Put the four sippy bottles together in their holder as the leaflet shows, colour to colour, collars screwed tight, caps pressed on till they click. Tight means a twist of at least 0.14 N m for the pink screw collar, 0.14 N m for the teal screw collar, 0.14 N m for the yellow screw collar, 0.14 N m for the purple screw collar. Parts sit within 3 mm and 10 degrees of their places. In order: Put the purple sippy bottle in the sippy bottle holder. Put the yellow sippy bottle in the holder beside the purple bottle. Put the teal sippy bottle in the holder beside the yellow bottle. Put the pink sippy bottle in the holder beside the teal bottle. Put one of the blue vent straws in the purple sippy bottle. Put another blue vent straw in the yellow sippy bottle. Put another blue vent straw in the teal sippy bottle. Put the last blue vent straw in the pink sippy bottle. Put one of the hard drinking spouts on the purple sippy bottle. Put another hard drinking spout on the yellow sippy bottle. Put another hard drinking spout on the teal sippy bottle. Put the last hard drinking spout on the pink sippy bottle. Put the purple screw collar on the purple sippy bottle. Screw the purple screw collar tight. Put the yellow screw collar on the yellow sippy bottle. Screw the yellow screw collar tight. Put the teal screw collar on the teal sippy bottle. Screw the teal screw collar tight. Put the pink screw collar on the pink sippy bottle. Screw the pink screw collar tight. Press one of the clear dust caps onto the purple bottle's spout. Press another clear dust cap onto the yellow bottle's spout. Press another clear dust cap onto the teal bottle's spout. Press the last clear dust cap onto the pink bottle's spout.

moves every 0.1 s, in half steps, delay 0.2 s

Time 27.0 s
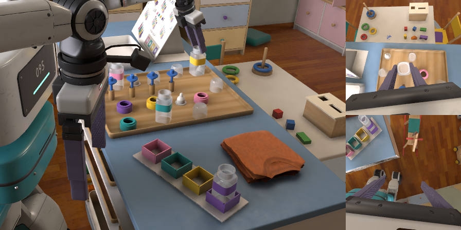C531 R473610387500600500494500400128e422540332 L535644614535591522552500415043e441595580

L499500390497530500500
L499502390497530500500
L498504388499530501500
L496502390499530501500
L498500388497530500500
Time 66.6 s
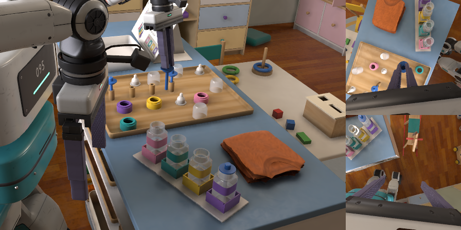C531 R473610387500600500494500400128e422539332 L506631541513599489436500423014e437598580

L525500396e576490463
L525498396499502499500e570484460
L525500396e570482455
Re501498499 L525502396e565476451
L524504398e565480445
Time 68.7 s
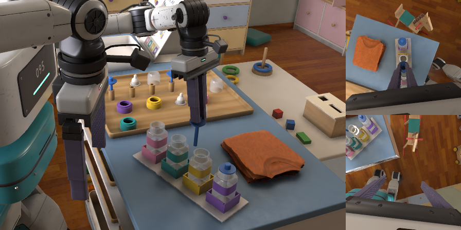C531 R473610387500600500494500400128e422540332 L528636470513599489435500424014e486595540

L507562495
L500566500
L499562501
L500550500
L500534500
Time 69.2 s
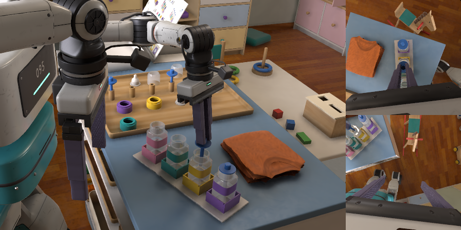C531 R473610387500600500494500400128e422540332 L530650468513598489435500424014e487601539

L500516500
hold
L500500500
hold
L500500500500500500515
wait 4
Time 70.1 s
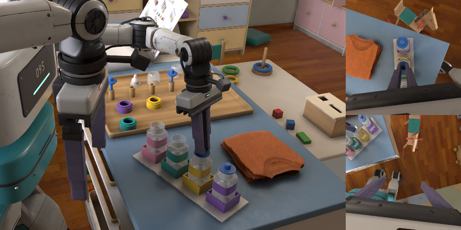C531 R473610387500600500494500400128e422540332 L530656468513598489435500424014e486605540

hold
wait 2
L499474510
L496450526500500500528
L489456560499498499500
L483480592499496499500
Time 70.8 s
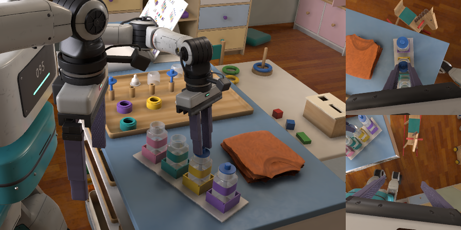C531 R473610387500600500494500400128e422540332 L530654469513598489435500424029e485604540

L482496607499494499500
L481504609499494499500
L481508609499496499500
L481508609499496499500
L481508609500494500500
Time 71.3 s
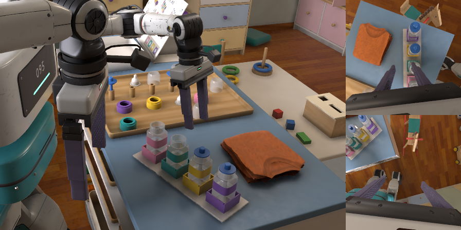C531 R473610387500600500494500400128e422540332 L526648492516598488438500422057e473602559

L482508607500494500500
L482508607499494499500
L482506607499496499500
L481506609499496499500
L481508609499494499500
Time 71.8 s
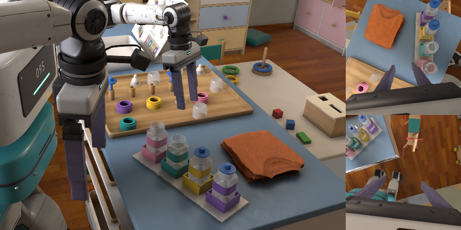C531 R473610387500600500494500400128e422540332 L521651522518598487442500419057e451601575

L484508609500494497500
L484506609500494497500
L481506609499494499500
L481508609499494499500
L481508609500496497500
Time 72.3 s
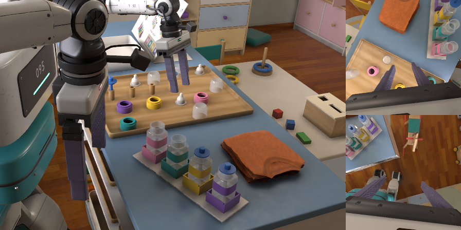C531 R473610387500600500494500400128e422540332 L516652551521597486445500416057e431596582

L481508609500496497500
L482508607500494497500
L482506607501494499500
L483506610501494499500
L482506607500494497500
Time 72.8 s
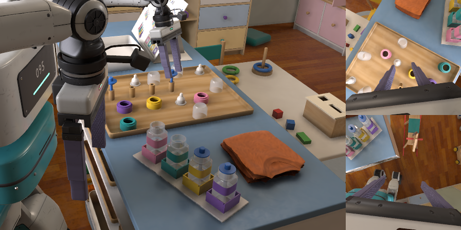C531 R473610387500600500494500400128e422540332 L511654581523596486449499414057e420592583

L484506593
L487506574501496499500
L494504543
hold
hold
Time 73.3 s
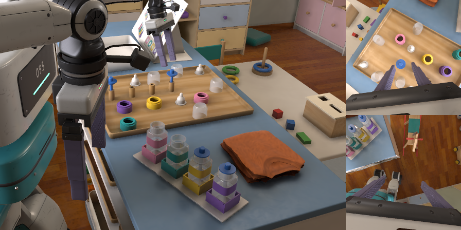C531 R473610387500600500494500400128e422540332 L506656607526596486453500412057e422592583

hold
L519516490500500500474
L534532482
L526542486
L507538495
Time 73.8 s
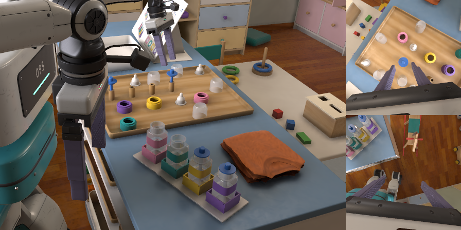C531 R472610387500600500494500400128e422540332 L507657608526596487454500411057e423593583

L500522500
L500508500
hold
L500500500500500500468
hold
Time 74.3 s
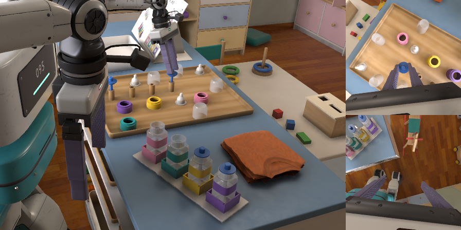C531 R473610387500600500494500400128e422540332 L511665607526596486453500412031e426595583

hold
hold
hold
hold
hold
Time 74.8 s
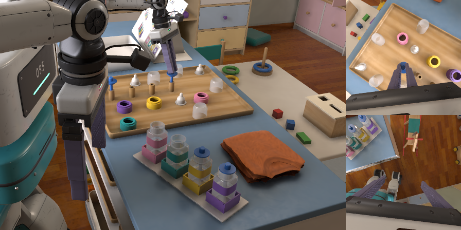C531 R473610387500600500494500400128e422540332 L511665607526596486453500411014e426595583

hold
L500468500
L500436500
L499410499
L498400496
L500400482
L500408460
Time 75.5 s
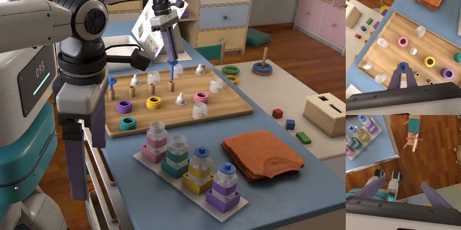C531 R473610387500600500494500400128e422540332 L511647606526596487454500411014e426594583

L497432434
L495456410
L494478398
L495494391
L496502390
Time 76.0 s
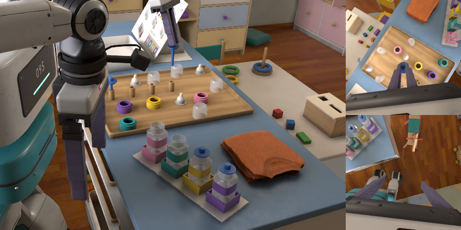C531 R473610387500600500494500400128e422540332 L510631590526596488454501411014e424592583

L495502391
L493502390
L495502388
L496502390
L495502391
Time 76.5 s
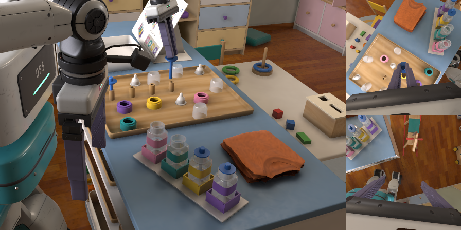C531 R473610387500600500494500400128e422540332 L509631558526596488454501411014e422592583

L495502391e542510495
Re501498499 L495500391e553506491
L495502391e563506489
L496504393e571508483
L495506394e577508477
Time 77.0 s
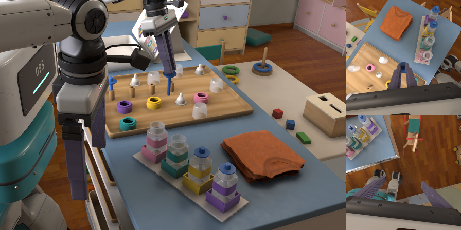C531 R473610387500600500494500400128e422540332 L507631528526596487454501411014e435594581

L494506393e580508470
L494508393e585506461
L495508394e586506454
L496508408e576500450
L497506425e560498457
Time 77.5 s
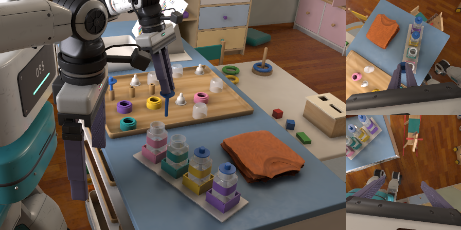C531 R473610387500600500494500400128e422540332 L506633499526596487454501411014e458596571

L497504458e533504475
L499500486e509504492
hold
hold
hold
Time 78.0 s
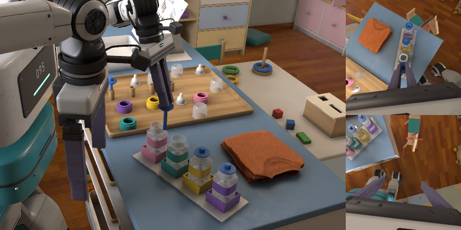C531 R473610387500600500494500400128e422540332 L505633489526596487454500411014e467596565

hold
hold
L525502487500498500500
L547504475
L548518473
L536532481
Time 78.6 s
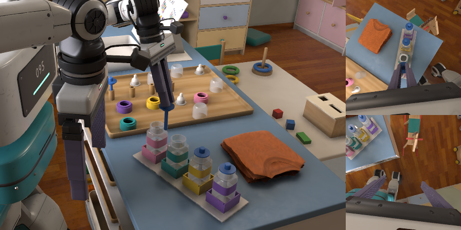C531 R472610387500600500494500400128e422540332 L507634488526596486454500411014e468596564

L519548490
L508560497
L501566499
L500564500
L499550501
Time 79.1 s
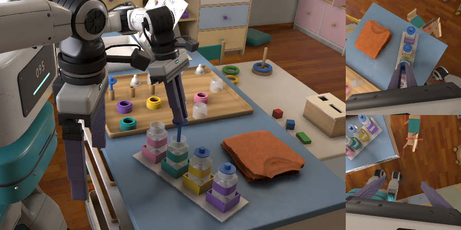C531 R473610387500600500494500400128e422540332 L515644484526596487454500411014e472601560

L499534501
L500516500
L500506500
hold
hold
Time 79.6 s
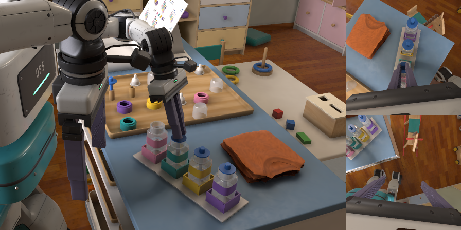C531 R473610387500600500494500400128e422540332 L515656484526596487454500411014e470606561

L500500500500500500515
hold
hold
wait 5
L496474507500502500500
L488450519499502499528
